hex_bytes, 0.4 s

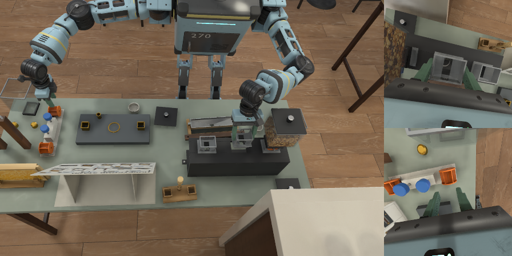R -556 1083 752, -1 100 0, -10 0 100, 39. L 286 956 532, 4 93 -37, -100 2 -6, 65. Base. Camera 1210, 7 86 51, 100 -8 0

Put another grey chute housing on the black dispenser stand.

90F87691E80B7D8892A4680080080080080080076A800800800
